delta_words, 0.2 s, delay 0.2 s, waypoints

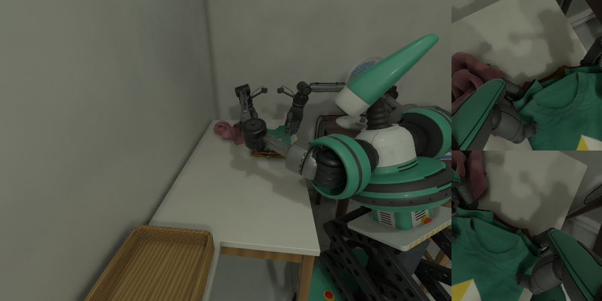R 266 485 1032, -37 78 -50, 13 57 81, 30, tips 15 24 124, 21 69 126, 4 69 125, -13 69 122, -28 71 109. L 127 484 1066, 19 78 -59, -14 -58 -80, 30, tips 15 -24 124, 21 -69 126, 4 -69 125, -13 -69 122, -28 -71 109. Base. Camera 553, -4 48 88, 100 9 0

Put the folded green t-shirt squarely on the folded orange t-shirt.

R right 1 down 1 away 8 tipaway 3 open 1t500500500i500500500m500502501r500500500l500499500 L right 1 down 1 away 8 tipaway 3 close 1t500500500i500500500m500500500r500500500l500501500 B500500500
